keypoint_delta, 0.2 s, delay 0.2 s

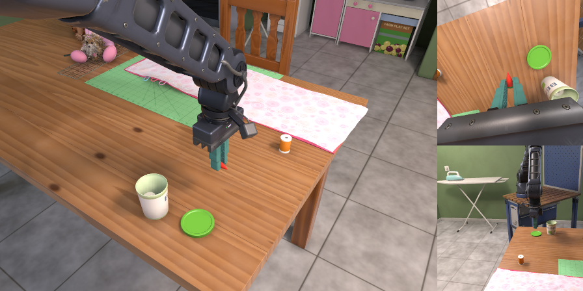R -1 508 569, 0 100 0, -61 0 -80, 13. Camera 620, 0 63 78, 100 0 0

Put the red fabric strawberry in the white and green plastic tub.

R400490469498501496503500503
